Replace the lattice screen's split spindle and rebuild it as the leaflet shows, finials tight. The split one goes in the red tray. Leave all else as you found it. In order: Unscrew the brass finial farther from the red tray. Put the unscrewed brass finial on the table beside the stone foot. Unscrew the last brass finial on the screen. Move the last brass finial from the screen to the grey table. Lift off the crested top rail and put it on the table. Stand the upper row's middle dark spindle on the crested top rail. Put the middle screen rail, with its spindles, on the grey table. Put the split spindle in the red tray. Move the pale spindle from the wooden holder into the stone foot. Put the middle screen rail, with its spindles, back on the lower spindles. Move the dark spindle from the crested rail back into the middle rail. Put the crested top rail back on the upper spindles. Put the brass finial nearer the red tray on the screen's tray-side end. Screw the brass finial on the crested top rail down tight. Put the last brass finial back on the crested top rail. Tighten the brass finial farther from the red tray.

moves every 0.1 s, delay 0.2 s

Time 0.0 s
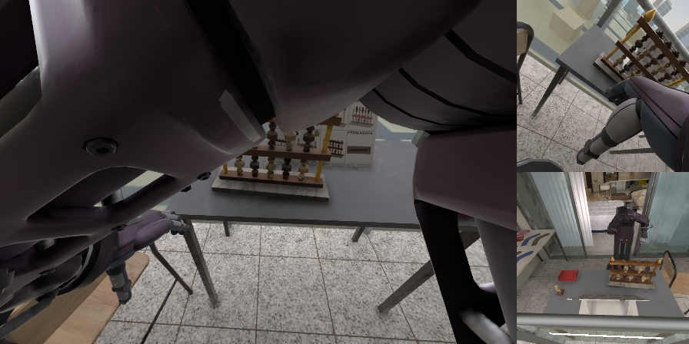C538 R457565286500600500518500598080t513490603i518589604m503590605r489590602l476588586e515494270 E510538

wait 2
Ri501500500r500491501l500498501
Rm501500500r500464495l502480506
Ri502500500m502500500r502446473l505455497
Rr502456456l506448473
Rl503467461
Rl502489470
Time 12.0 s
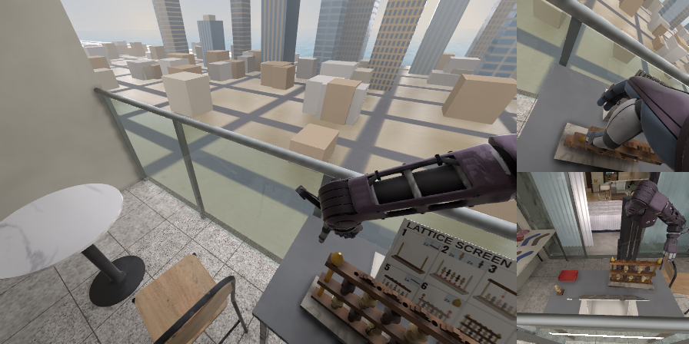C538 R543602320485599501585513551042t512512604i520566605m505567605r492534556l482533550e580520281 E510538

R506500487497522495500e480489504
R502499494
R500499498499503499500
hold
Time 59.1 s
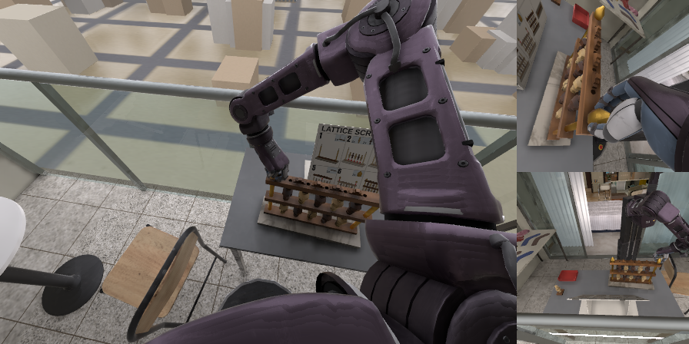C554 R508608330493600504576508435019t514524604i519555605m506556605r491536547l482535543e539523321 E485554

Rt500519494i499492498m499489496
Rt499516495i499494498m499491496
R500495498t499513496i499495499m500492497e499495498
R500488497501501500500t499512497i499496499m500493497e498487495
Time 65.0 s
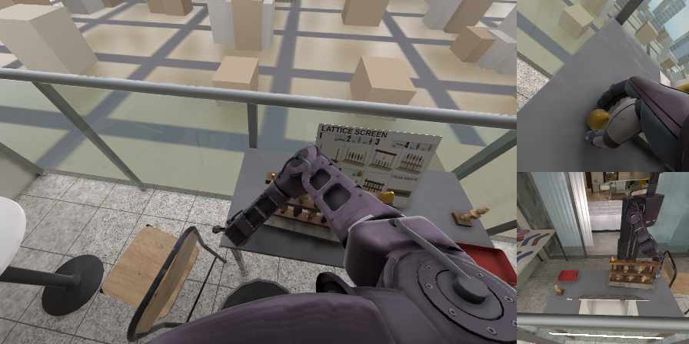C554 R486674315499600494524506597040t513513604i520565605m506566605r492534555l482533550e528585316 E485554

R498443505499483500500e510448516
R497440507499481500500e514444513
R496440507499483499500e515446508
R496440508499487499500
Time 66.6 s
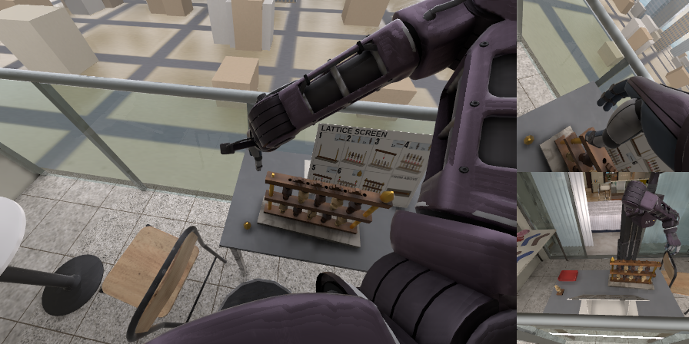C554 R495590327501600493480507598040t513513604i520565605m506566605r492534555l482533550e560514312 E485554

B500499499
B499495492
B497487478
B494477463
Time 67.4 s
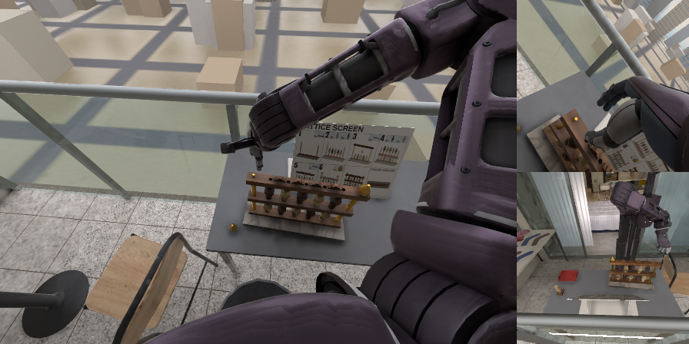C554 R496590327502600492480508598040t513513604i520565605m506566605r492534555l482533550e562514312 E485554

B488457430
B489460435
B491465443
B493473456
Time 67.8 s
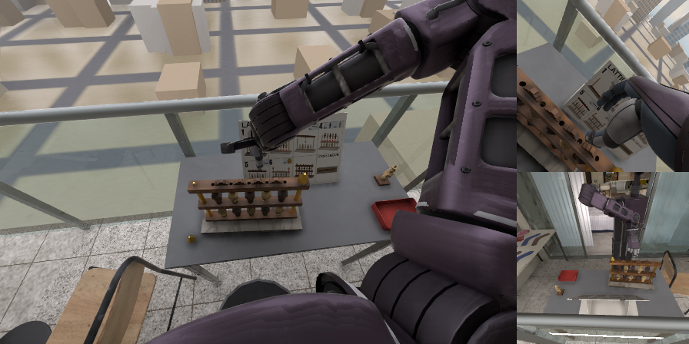C554 R496590327501600492480508598040t513513604i520565605m506566605r492534555l482533550e565514310 E485554

B496482470
B498491486
hold
hold
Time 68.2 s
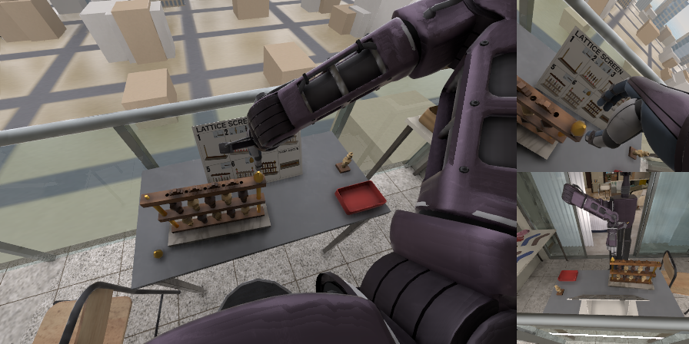C554 R495590327501600493480508598040t513513604i520565605m506566605r492534555l482533550e558514312 E485554

hold
hold
hold
hold
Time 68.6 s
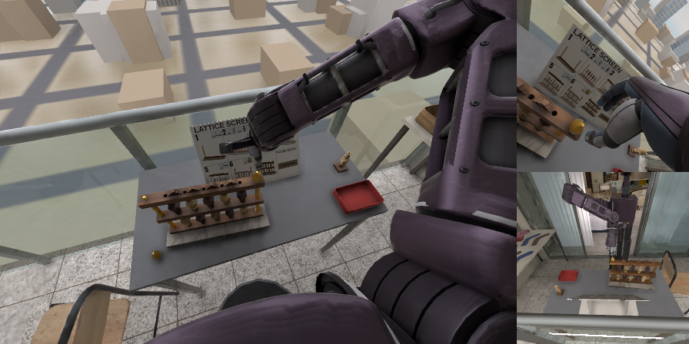C554 R496590327502600493480508598040t513513604i520565605m506566605r492534555l482533550e561514312 E485554

hold
hold
hold
hold
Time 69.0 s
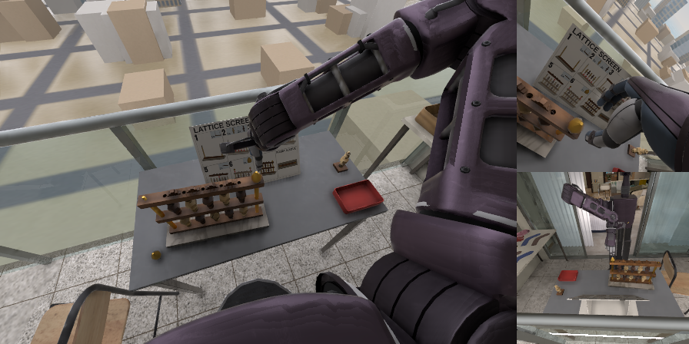C554 R496590327502600493480508598040t513513604i520565605m506566605r492534555l482533550e560514312 E485554

R500501499500508500500i500501500m500501500
R499504499500517500500
R498507499500527500500e470491505
R498509499500536500500e457482502
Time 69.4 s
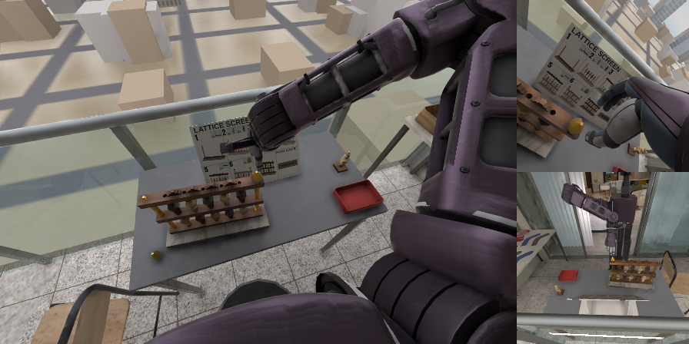C554 R496590327501600493481508598040t513513604i520565605m506566605r492534555l482533550e560514312 E485554

R498509499500541499500e450480498
R498509499500542499500e450483496
R499507499500541500500e456487494
R500506499500539500500e466495497
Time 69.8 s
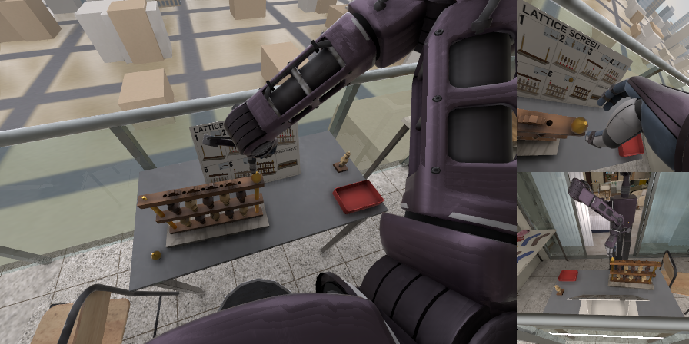C554 R495594327498600492524508597041t513513604i520566605m506567605r492534555l482533550e543509313 E485554

R500504498500532500500
R499503498500523500500
R499501499500512499500
hold
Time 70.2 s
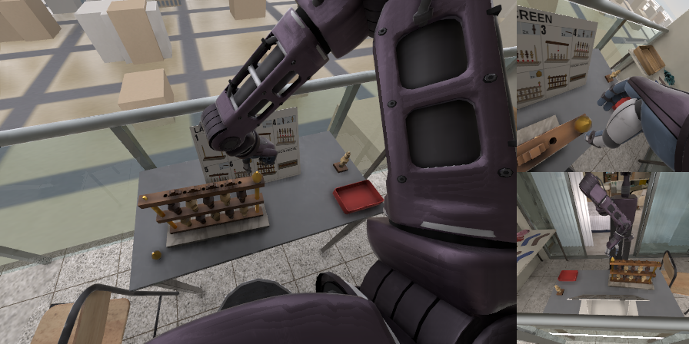C554 R496597327494600495577508563041t513513604i520566605m506567605r492534555l482533550e530506312 E485554

hold
R500513498
R500525498
R499530499
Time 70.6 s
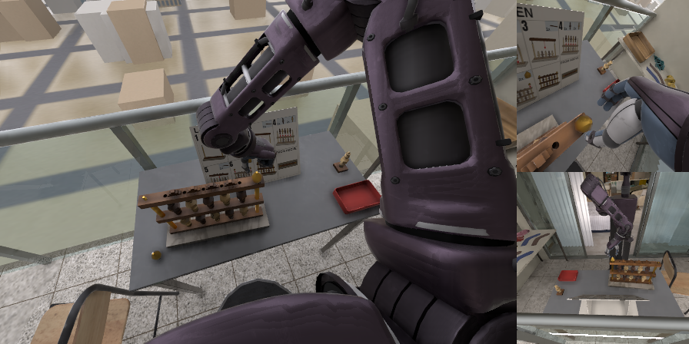C554 R495597327494600495583508555041t513513604i520566605m506567605r492534555l482533550e528507313 E485554

R498525499501500501500
R499515499
hold
R500500498500500500500
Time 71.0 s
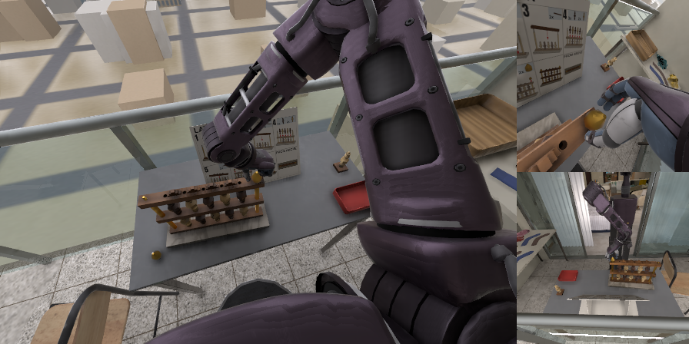C554 R496608327494600496583508555041t513513604i520566605m506567605r492534555l482533550e524514316 E485554

R499499498
R499499499t500506500i500494500m500494500
Ri500496500m500496499
Rt502524494i499489498m499489497r500500499l500500499
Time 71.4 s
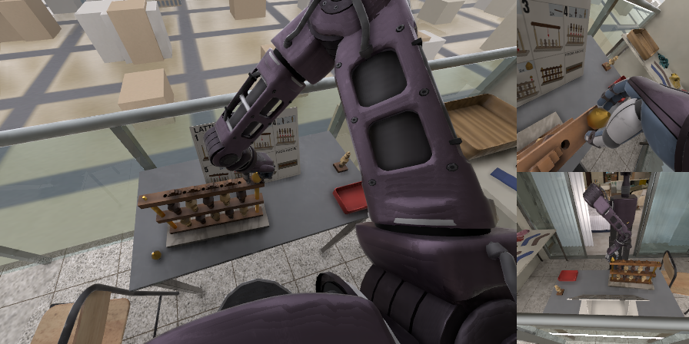C554 R496610327493600496583508555041t513513604i520566605m506567605r492534555l482533550e524515317 E485554

Rt500504500i500496500m500495500r500500501l501500500
Rt500498501i500497501
Rt500509498i500496500m500496500r500501500
Rt503532486i498485495m499486494r500500498l500500498
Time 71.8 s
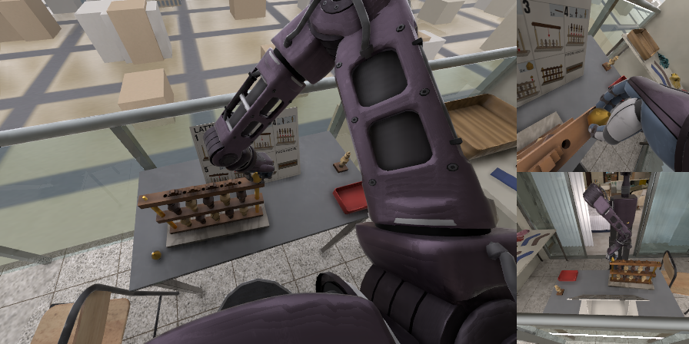C554 R496610327493600496583508555023t513523603i519559604m505559604r492534555l482533549e524515317 E485554

Rt507547469i497475489m499477488
R499500499500496500500t508547466i497475488m499476486r500500497
R500499499500477500500t509547466i497473488m501475487l501500498e511499501
R501498499500456500500t507546467m503474487r500500498
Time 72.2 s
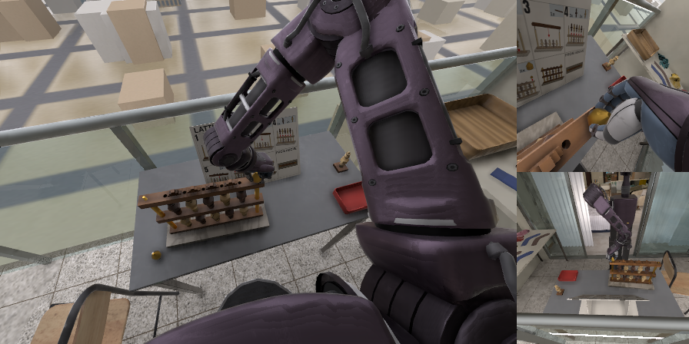C554 R495610327493600496583508555019t513524603i519557605m503557604r492534554l482533548e524515317 E485554

R500499500500444500500t505544469i496475489m502475487r500500498l501500498e533500502
R498499500500442500500t504541474i496479491m500479489r500500498l500500498e550511506
R498499499499441501500t502536481i496483494m500482492r500500498e565523505
R498499499499441501500t501529487i496487496m500486494r500500498l500500498e575533501
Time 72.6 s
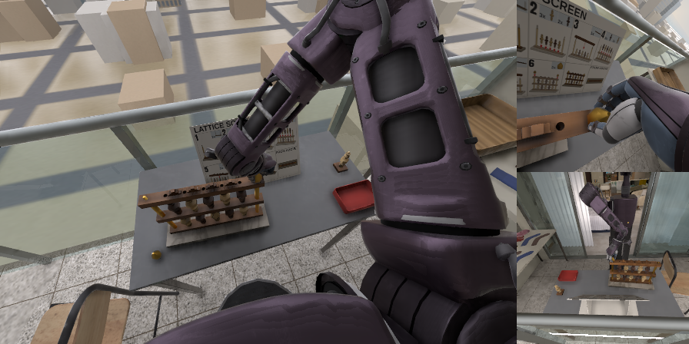C554 R495610327497600493543508590018t515525604i521555604m504557605r492534552l483533546e531515318 E485554

R498499499500442501500t501522492i496493498m497489496r500500498e575540494
R499500499500442500500t500513496i498496499m500493498r500501498l500501498e565538488
R500500499500443501500t499509498i500498500m501496499r500501498
R499500498500445501500t499511497i499497499m500494498
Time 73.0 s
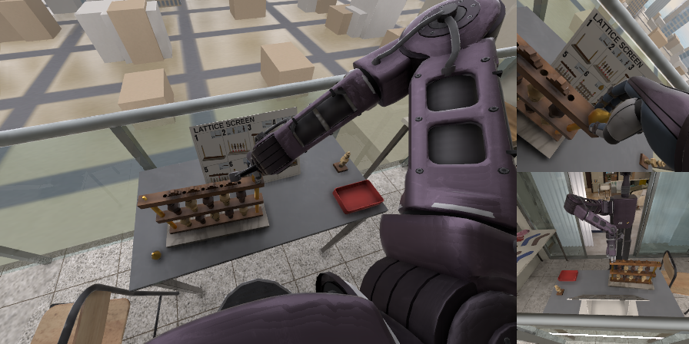C554 R495610326504600492460509591019t513524604i520555605m505557605r492533549l482533544e559528318 E485554

R499500498500456501500t499518494i499492498m500491497r499501499l500501500
R499500499499468501500t501527488i498487495m500486494
R499499500499476500500t502531486i498486495m500484493r500501500l500501500e484479499
R498499501501477500500t502526490i499489497m500486495r500501500e498502501
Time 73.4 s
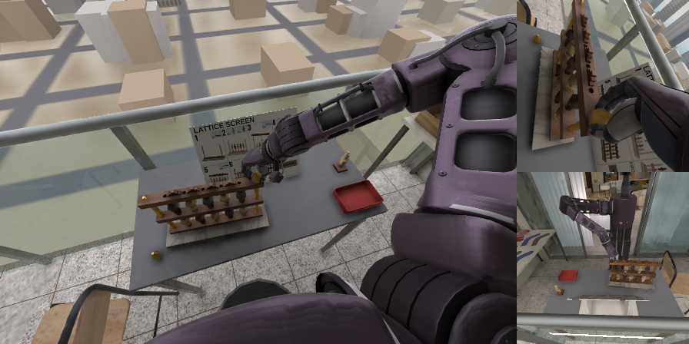C554 R495610326508600497408508539020t513524604i520556605m505558605r492534547l482534543e568527314 E485554

R498499500501475500500t502531486i498487496m499485494e515527502
R498499499500467500500t502534483i498486495m499484493e522550504
R499499499499458500500t502533484i498487495m499485493e516554505
R500499500499451500500t501529487i499490496m499487494
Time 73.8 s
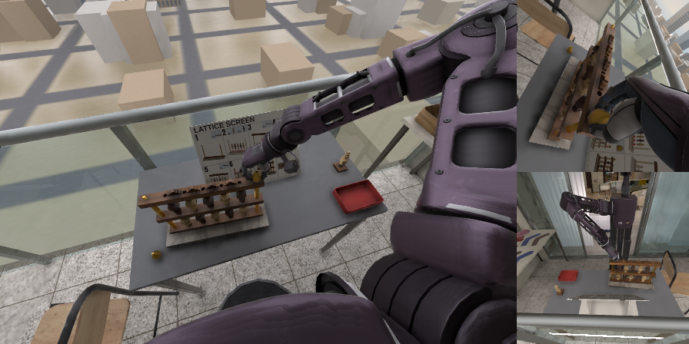C554 R495609327508600500400508505019t514523604i520554605m506556604r492536547l482535543e567526314 E485554

R499499499500446500500t500525490i499491497m499489496
R498499499500443500500t499522492i498491497m500489496e470511515
R498499499499441500500t499521493i498492498e461503516
R498499498500441499500t498520493m500490496e455489514
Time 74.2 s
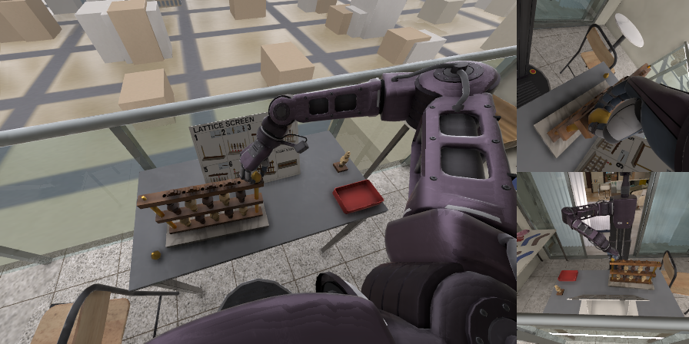C554 R496609327506600505420508441019t514524604i520555605m505557605r492536547l482535543e567543317 E485554

R498499498500440499500t498520493i499493498e449474510
R498499498500441499500t498520493m500491497e448471506
R498499498500442499500t498522491i499492497m500490496e448468500
R499499498500442499500t499526489i499490496m500488495e450467495
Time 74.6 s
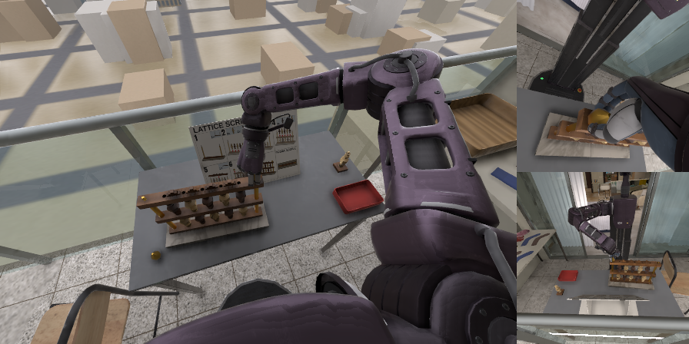C554 R495609327501600508481508402019t514524604i519555605m505557605r492536547l482535543e549538323 E485554

R499499498500441499500t499528487i498488496m499487494e457472492
R499498498500453499500t500533484i498486495m499484493e471482493
R499498497500476499500t501535482i498484495m499482492
hold
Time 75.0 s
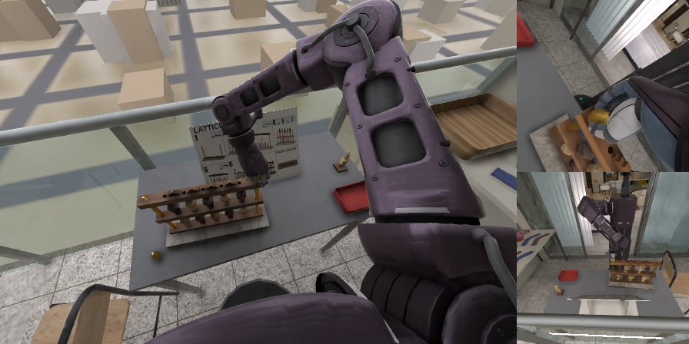C554 R496609327494600506560508421019t514524604i520555604m506557605r492536547l482535543e530526321 E485554

Rt500533484i498485495m499483493
Rt499529487i497488496m499486494
Rt499516495i498494498m500493498
R499499496500501499500t501500500i501500500m501500500
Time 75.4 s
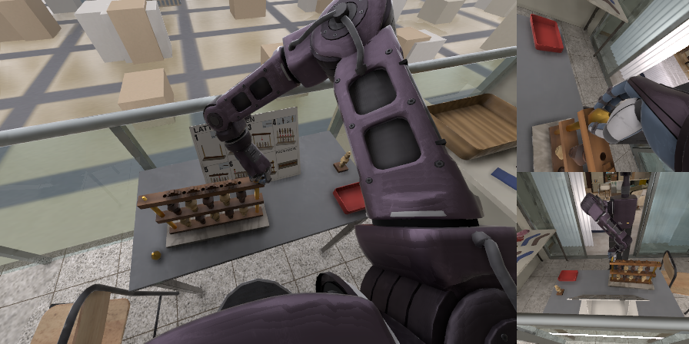C554 R496609327493600504582508444018t514525604i521554605m506557605r492536547l482535543e527524320 E485554

R499499496500502499500t501498500i501502500m501502500
R499499497500503499500t500497500i501504500m500504500
R499499497500516500500t499492500i500508500m500508500r500500501l500500501
R499499498501536500500t498492499i499508500m500505500r500499504l501498502e513505503
R500500499500551500500t498494500i499504500m500502500r500499503l500498504
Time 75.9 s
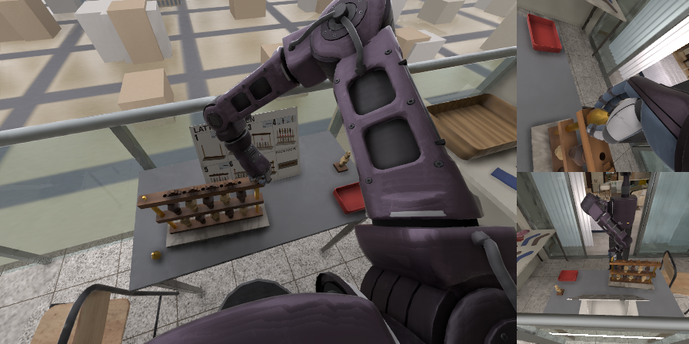C554 R496609327494600504581508442024t515521604i521557605m506559605r492536547l482535543e527524321 E485554

R500500498500556500500t499498500r500499505l500499503
R500500498500556500500t499501500r500499504l500500502e543518503
R499499498500556500500t500501500r500499504l500500503e554525500
R499499498499557500500r500500502l500500502e557529496
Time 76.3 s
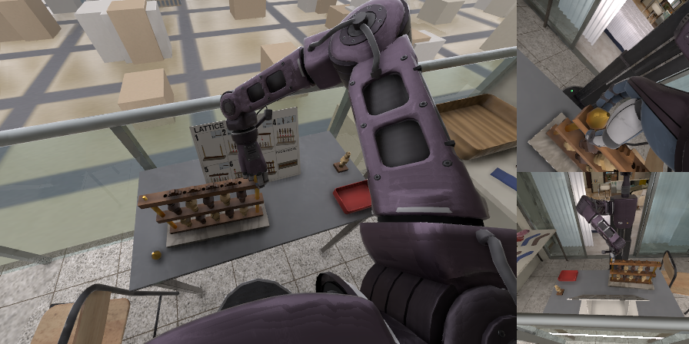C554 R496609327498600508529508405037t513514604i520564605m506564605r492534551l482533546e536527322 E485554

R499499498500557500500e551520491
R499500498500557500500r500500501l501500501e545510487
R498500498500557500500
R498499499501553501500e531494485
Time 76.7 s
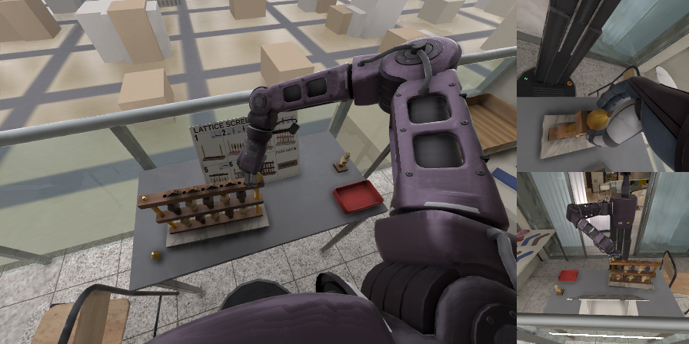C554 R496609327505600507449508415036t513515604i520564605m506564605r492534555l482533549e557537320 E485554

R498499499501548501500l500500501
R498499499501544500500
R498499499500539500500e494467494
R498499498500533500500e494477496
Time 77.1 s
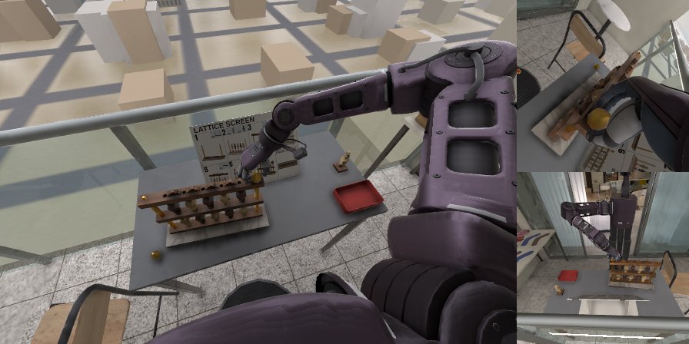C554 R495609327508600503406508467036t513515604i520564605m506564605r492534556l482533549e569534315 E485554

R499500498499529500500
R499500499499530501500
R500500500500538500500
R500499501501549500500e503526505
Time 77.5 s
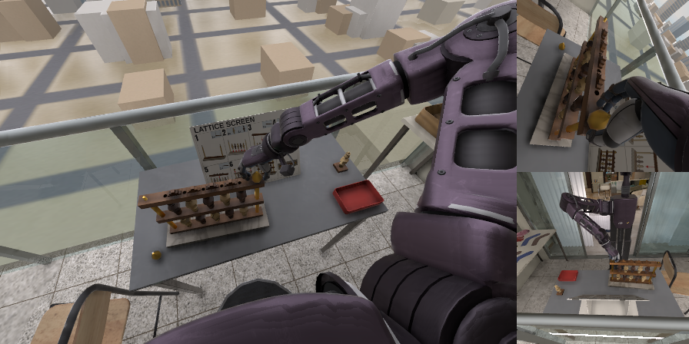C554 R495609326508600498403509524036t513515604i520564605m506564605r492534556l482533550e568525314 E485554

R498499502501555500500
R497499501501557500500
R498500500501558500500e461500517
R499500500500557500500e446478514
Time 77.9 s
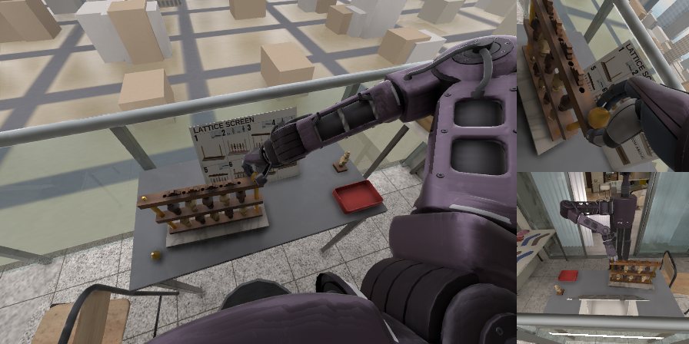C554 R495609327505600493438509578036t513515604i520564605m506564605r492534556l482533550e568535316 E485554

R499500500500557499500e435465508
R500499499500556498500e435464501
R500498499501539498500e454474497
hold
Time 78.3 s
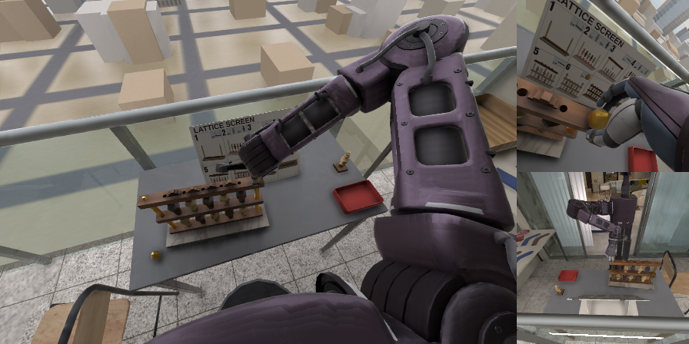C554 R495609327498600491505509599036t513515604i520564605m506564605r492534556l482533550e548528321 E485554

R501500499500504499500
hold
hold
hold
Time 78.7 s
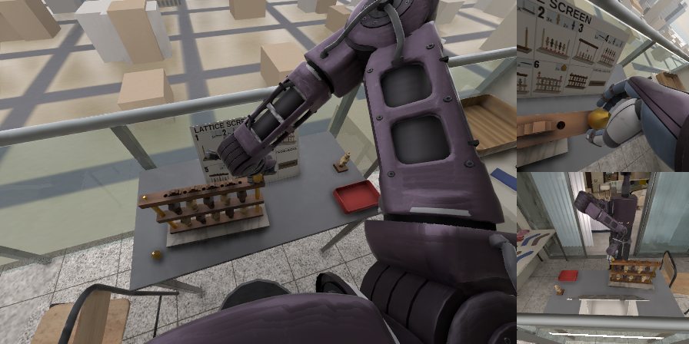C554 R495609327496600493548508587036t513515604i520564605m506564605r492534556l482533550e537522321 E485554

hold
R499499499
R499499499
hold
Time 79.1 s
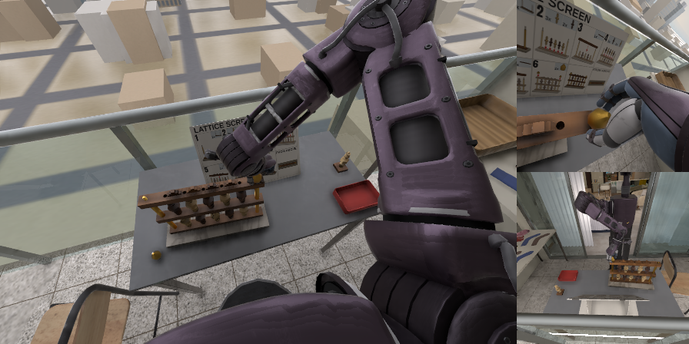C554 R495609327496600493549508587036t513515604i520564605m506564605r492534556l482533550e537522320 E485554

hold
Rt500505500i500496500m500496500
hold
Ri500496500m500496500
Rt500504500i500496500m500496500
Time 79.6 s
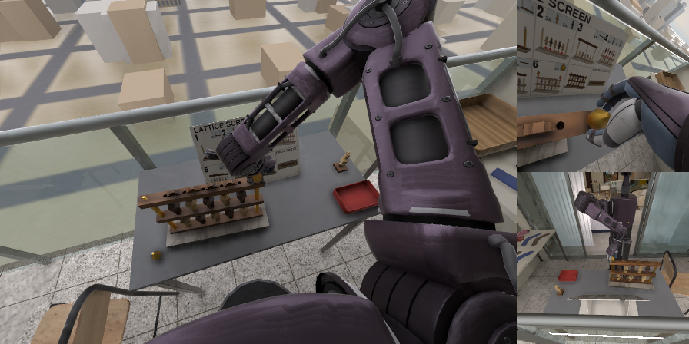C554 R495609327496600493549508587035t513515604i520563605m506563605r492534556l482533550e537522320 E485554

Rm500496500
Rt500503500i500496500m500496500
Rt500504499i499499500m500498499
Rt502526491i498488497m499488495r500500498l500500499
Rt506543475i497479491m499478489l500500498
Rt508547467i497474488m499474486r500500497l501500498
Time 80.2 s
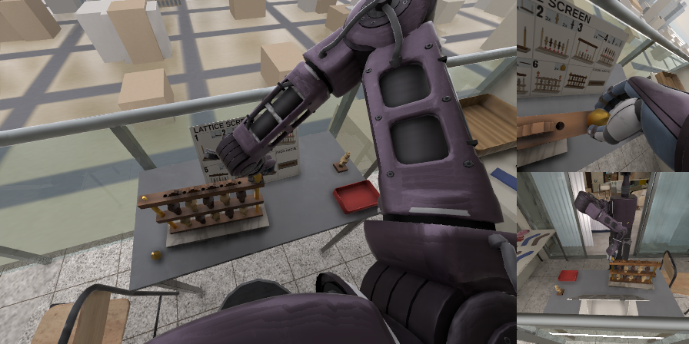C554 R495609327496600493549508587023t513521604i520556605m506558605r492534556l482533550e537522320 E485554

R499500499500491500500t506541475i497479491m498477488l501500498e501492497
R499500499500470500500t504534482i497484494m497480491r500500498l501501498
R500500499499451500500t503530486i499486495m500483493r500500498
R500500498499444501500t501525489i501488496m501487495r500500498l500500498e552509496
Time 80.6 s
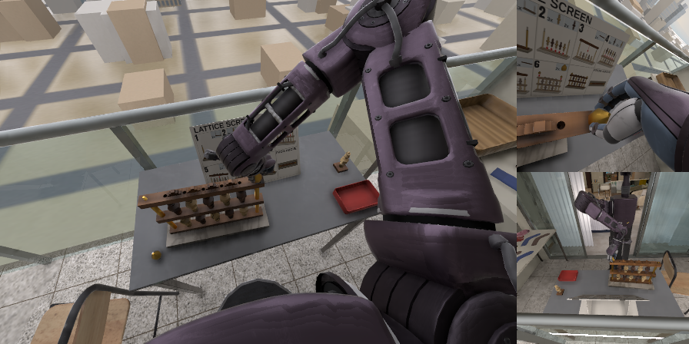C554 R495609327496600493548508588018t513525604i520554604m506557605r492534553l482533548e536521320 E485554

R499500498499442500500t501522492i500491497m499489496r500500498l500500498e565525495
R499500499500442500500t500519493i499492498m500490496r500500498e566534490
R499500499500443500500t500517494r500500498l500500498e555531487
R499500498500445500500t499517494i499493498m500491497r500501498e536513487
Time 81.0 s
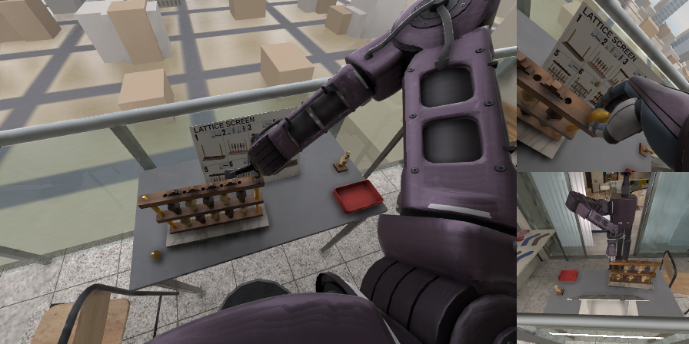C554 R495609327503600492471509595019t514524604i520555605m505557605r492533551l482534546e555524318 E485554

R499501498499449501500t499519493i499491497m500490496l500501498
R498500499499459501500t500524490i499489496m500487494
R498500500500468501500t502529487i498486495m500484493r500501499e487479500
R498500500501472501500t503534483i498485494m500483492e498500501
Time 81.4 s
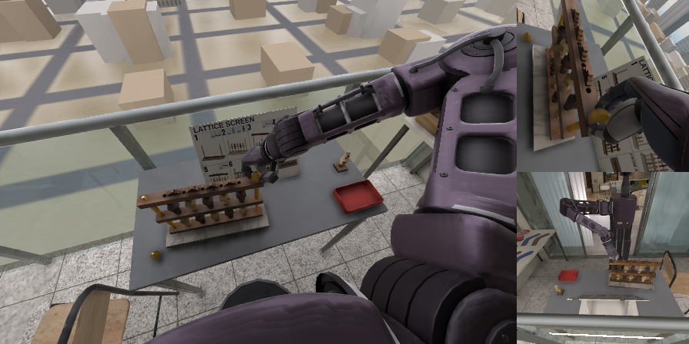C554 R495609326508600496411509545019t513524604i520555605m505557605r492534548l482534544e570529314 E485554

R498500500500471500500t503536481i498485494m499482492e512523502
R498500500499464500500t503537481i498483494m499481492r499501499e516545504
R499499500499456500500t502536482i498484495e508546506
R499499500499450500500t501534484i498486495m500483493
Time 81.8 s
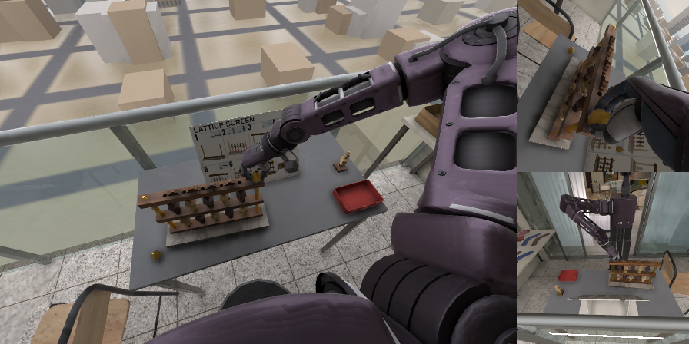C554 R495609327508600501400508502018t513524604i520554604m505556604r492535547l482535543e569529314 E485554

R498500499499446500500t500528488i498488496m500485494
R498500499500443500500t499522492i498491497m500488496e469511515
R498500499500442500500t498517494i499494498m501491497e461497515
R498500499500441499500t497513496i499496499m501493498e452484514
